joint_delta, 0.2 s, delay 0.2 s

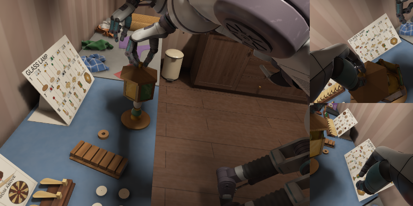R joints 108 66 -65 83 107 -68 -35, 801 -438 1069, 7 7 -100, 66 75 10, 3, tips 21 41 153, 24 75 155, 9 54 93. L joints 152 15 -109 111 78 -72 97, 659 -141 1108, 1 -1 -100, -100 4 -1, 12, tips 21 -43 153, 33 -74 155, 9 -76 154. Torso joints 406. Base. Camera 618 588 1481, -4 -79 -61, -99 -5 14

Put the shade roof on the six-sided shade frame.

R498500499501500502500501t500500500i500500500m500500500 L460461534473473476509488t501492498i499504499m500505498 T501 B500500500
